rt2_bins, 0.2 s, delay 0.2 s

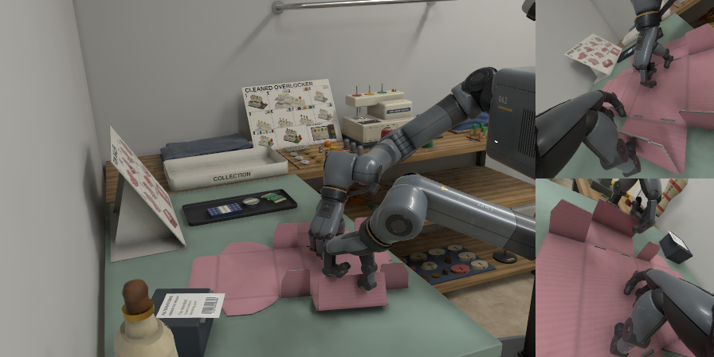R 602 35 9, -6 -10 -99, 65 76 -11, 33, tips 17 13 110, 27 81 111, 6 44 75, -13 40 67. L 625 233 63, 6 -6 -100, -66 75 -9, 30, tips 20 -15 109, 27 -79 111, 6 -44 75, -13 -40 67. Base. Camera 863 1034 581, -11 -94 -33, -99 13 -5

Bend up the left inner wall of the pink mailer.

0 128 128 128 128 128 128 156 128 128 128 128 127 128 128 128 128 128 128 128 128 128 128 128 128 129 176 127 128 128 128 128 128 128 128 128 128 128 128 128 128 128
